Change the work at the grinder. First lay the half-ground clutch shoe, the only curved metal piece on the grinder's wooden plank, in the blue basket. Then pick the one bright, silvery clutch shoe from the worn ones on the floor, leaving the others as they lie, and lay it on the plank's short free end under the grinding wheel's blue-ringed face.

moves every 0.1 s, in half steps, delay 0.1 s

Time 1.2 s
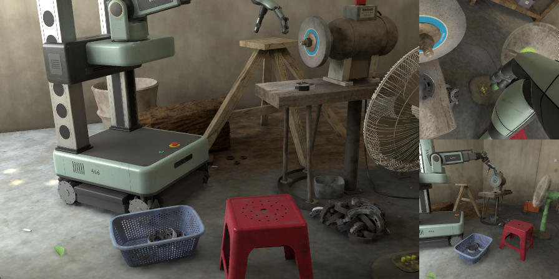C518 R555538690500600500585500448096t515488623i521606624m504606625r487607622e507493710

hold
R500500498m500498500
Ri498500500m500481499r500489501
Ri496500500m500456485r500458494
Ri495500500m502445462r502437467
Rm502460457r503451448
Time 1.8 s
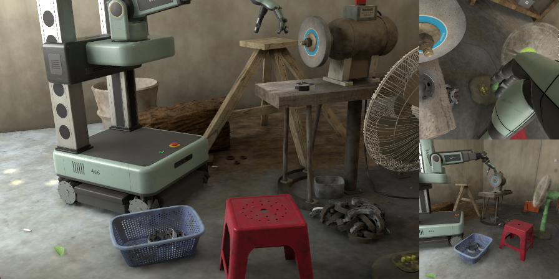C518 R555538690500600500585500448080t515488623i517606624m504560608r488561613e507493710

Ri498500500m502484470r502479458
Rr501497480
Rm500499494r500499493
Ri499500500m500500495r500500495
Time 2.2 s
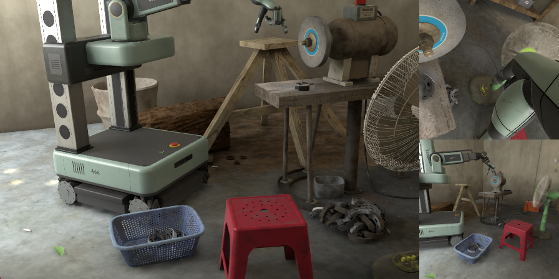C518 R555538690500600500585500448072t515488623i515605624m506544578r490540570e507493710

R504508502504504498500t500503501i500496501
R511524505507510495500t500507502i500493502
R521548508513518490500t500510501i500491501
R529568511517526488500t500511500i500490500
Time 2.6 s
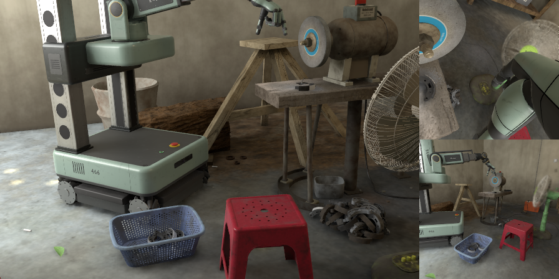C518 R557542691503600504582500443061t515495625i515598626m506544574r490540566e508497710

R534582514520532484500t500510500i500490500
R536588516522534481500t500510500i500490500
R536590518522536477500t500510500i500490500
R536592518520536478500t500511500i500489500
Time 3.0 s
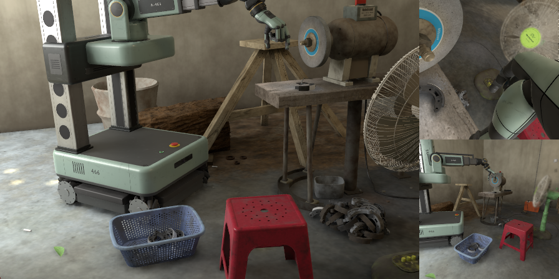C518 R564558694515598515569500428042t515508625i515584625m506544574r490540566e511510712

R540592517517536476500t500510500i500495500
R544594519517534476500t500503500i500495500
R559586519514530480500t500502500
R575574519510522485500t500499500i500498500
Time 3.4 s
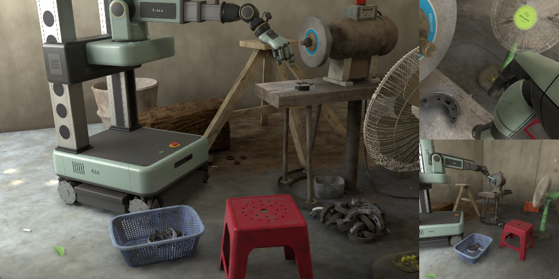C518 R572574698532593520553500415030t515515625i515577625m506544574r490540566e515526717

R580554517505512491500t501509499i501490499m500500499r500500498
R572536512t500501500i500499500m500499500r500501500
R549520506t499500500i500502500m500500501r500500501
R525508503i499505500m500500501r500500501
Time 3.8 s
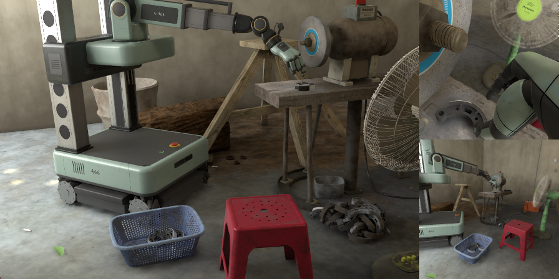C518 R585582700537591520548500412024t516519624i516573625m506543574r490540566e524533719

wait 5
R500498498
hold
hold
R502502498
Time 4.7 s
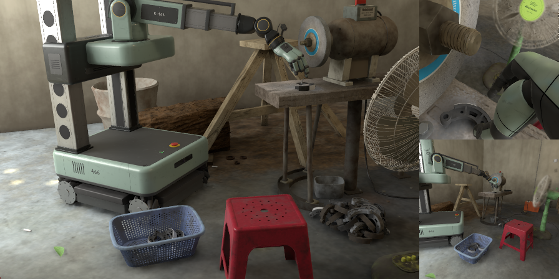C518 R586582701537591520548500412028t515517625i515577625m506544574r490540566e527534719

R509516493
R521532490502502500500
R529548491
R532554494t500503500i500499500
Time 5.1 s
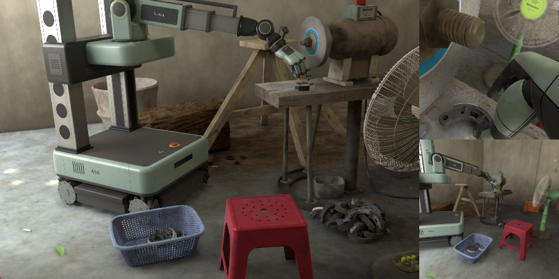C518 R589587700537591520547500412028t515517625i515577625m506544574r490540566e531538718

R528552499
R522544501t501507499i501494500m500500499r500500499
R514528502t500501500i500499500m501500500r500500499
Rt500502500i500498500m501500500
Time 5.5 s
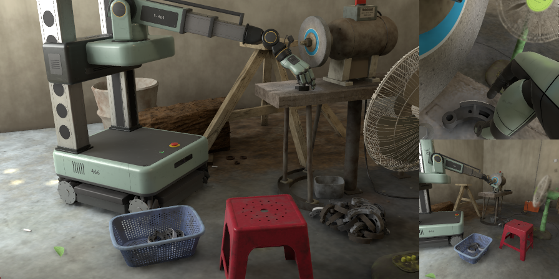C518 R593595700537591520547500412022t515522624i516573625m506544574r490540566e534544718

Rt500498500m500500501r500500501
Rt500500501m499500500
Rt500503500i500496500
Rt500504500
Rt500505500i500496500
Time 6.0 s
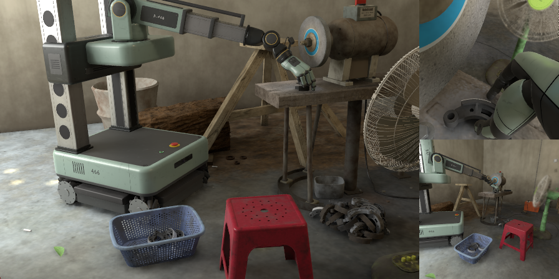C518 R594595700537591521547501412020t515523625i515571625m506543574r490540566e535545718

Rt500505500i500496500
Rt500505500i500496500
Rt499506500i499496500
Rt499506500i499496500
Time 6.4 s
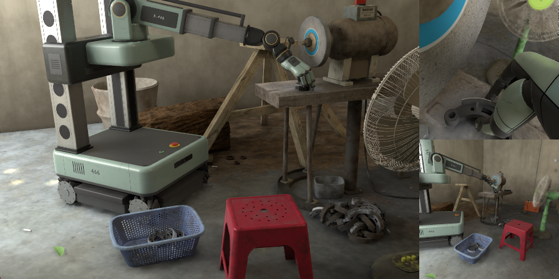C518 R594595700537591521547501412013t516527625i516567625m506543574r490540566e535545718

Rt499501499i500495500
Rt499503499i500498500
Rt500510497i501492497m500500499r500500498
Rt501518495i502486495m500500497r500500497
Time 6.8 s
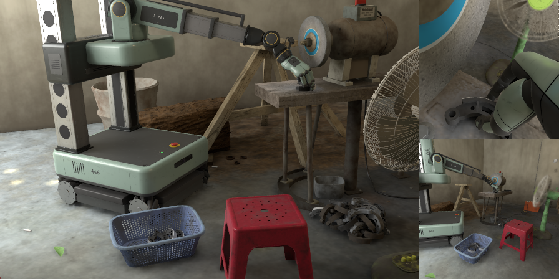C518 R594595700537591520547500412011t515528625i515565626m506543574r490540566e535545718

Rt502521494i503482494r500500497
Rt501514496i502489497m500500497r500500497
Rt500509498i501493498m500500497r500500497
Rm500500497r500500497
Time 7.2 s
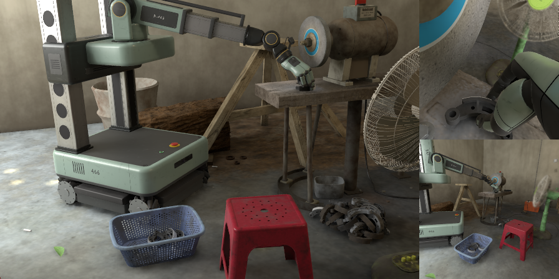C518 R594596700537591520547501412009t516530624i515564625m506544570r490540562e535545718

Rm500500497r500500497
Rm500500497r500501497
hold
Rm500500497r500501498
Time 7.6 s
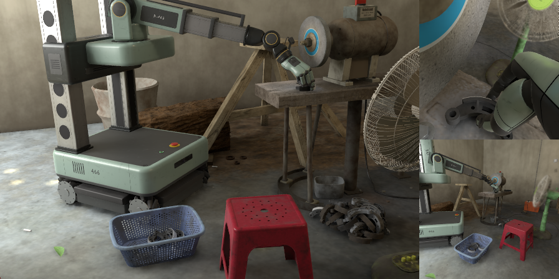C518 R594596700537591520547501412009t516530625i515565625m506544566r490541558e535545718

hold
hold
R489480495m500501498r500501499
R477460491500496500500
R449448476502484502500i501491498r500501499
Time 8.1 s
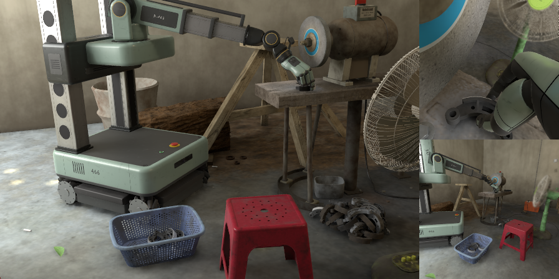C518 R593594699537591521547501412009t515530625i515565625m506544563r490542557e534543717

R423456461504472504500t502509498i501492498
R397470446507460505500t502511497i502490497
R382480437507452507500t502512497i502488497
R375488432507448507500t502514496i502486496
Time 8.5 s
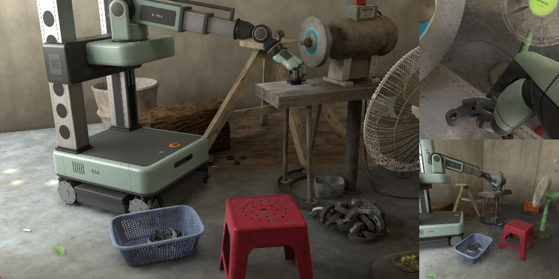C518 R581588694532591527559503419010t515530625i515565625m506545563r490543556e523537709

R375490430507444509500t502516495i502485495
R375494432507444509500t503518494i503483494
R375498432505444509500t502519494i503482494
R375504432505444511500
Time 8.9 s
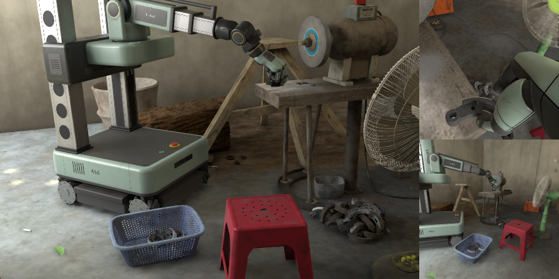C518 R558586682516591539581510443009t515531624i515564625m506545563r490543556e505535689

R377510432503444512500t502518494
R379518432502444514500
R379526434502446514500
R379534434502446514500
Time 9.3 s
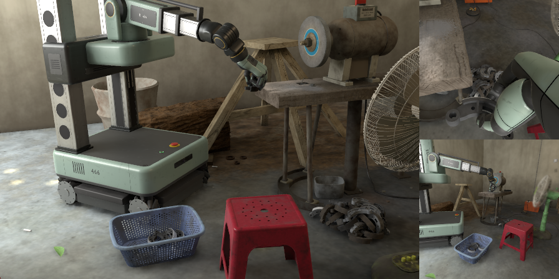C518 R536588670497590543595516473009t515531624i515564625m506545563r490543556e493535670

R381538433500448514500
R383546433498448514500
R384550435498448516500
R386556435496448515500
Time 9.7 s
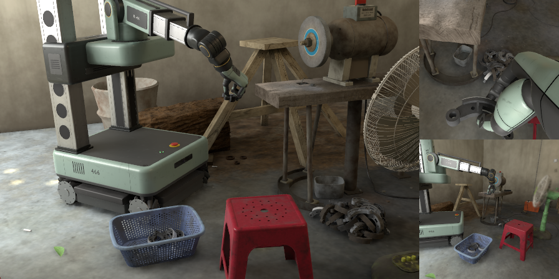C518 R511596657475589538597524508009t515531624i515564625m506545563r490543556e482541651

R388558437496448515500
R388562437495446513500
R388560437495442511500
R390558438495438507500
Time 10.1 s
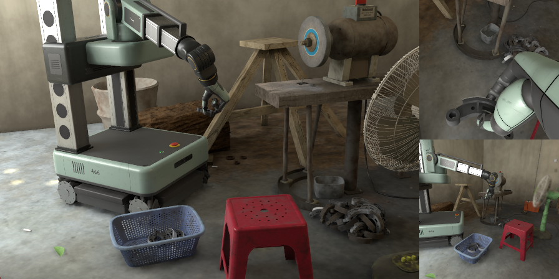C518 R490606645459588525588531537009t515531624i515564625m506545563r490543556e475549639

R394554440494434503500
R401548445498432500500
R410540450500430498500
R420532455503432494500
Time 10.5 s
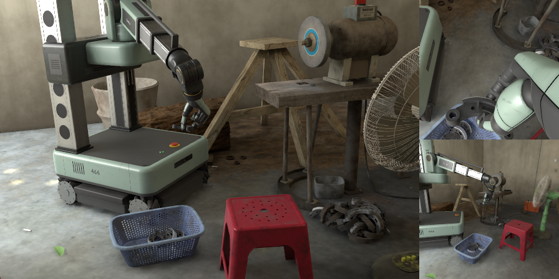C518 R472616634454588505567531567009t515531624i515564625m506545563r490543556e468556631

R429526458505432493500
R439522463509432493500
R446516466511432493500
R450514468515434492500
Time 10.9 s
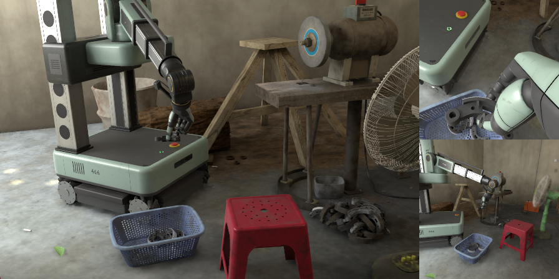C518 R459620627460591491536525590009t515531624i515564625m506545563r490543556e464561626

R452514467515434494500
R454524469516434496500
R459532473514436498500t504518494
R470542481512446499500
